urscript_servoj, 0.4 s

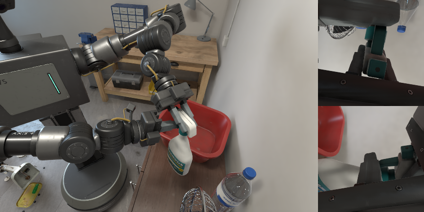R joints 100 -20 -111 63 6 0 -160, 536 387 378, 16 97 -20, 3 20 98, 0. L joints -37 118 53 126 -54 -28 146, 588 386 426, 87 -1 -49, 0 100 -1, 24. Torso joints 757. Camera 776 166 767, -61 39 -69, 53 85 1
servoj([1.7483, -0.3464, -1.9341, 1.1008, 0.0962, 0.0049, -2.7984]) # right
rq_move(255) # right
servoj([-0.6536, 2.0560, 0.9298, 2.2053, -0.9385, -0.4824, 2.5558]) # left
rq_move(200) # left
set_torso([0.757])

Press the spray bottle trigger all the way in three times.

servoj([1.7805, -0.3321, -1.9195, 1.2245, 0.0676, -0.1059, -2.7785]) # right
servoj([-0.6398, 2.0654, 0.9282, 2.2174, -0.9645, -0.4717, 2.5821]) # left
rq_move(255) # left
